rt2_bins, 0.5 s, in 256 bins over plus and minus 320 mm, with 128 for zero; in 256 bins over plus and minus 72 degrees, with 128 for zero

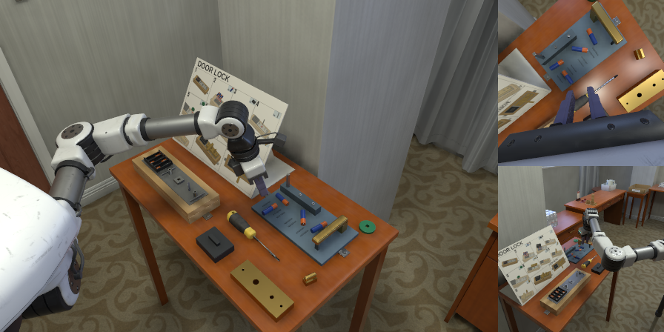R 732 -157 157, 17 -21 -96, -71 -70 2, 24. Base. Camera 79 -504 865, 65 38 -65, 48 -88 -4

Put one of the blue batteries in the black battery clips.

0 147 131 99 126 124 164 199 128 128 128
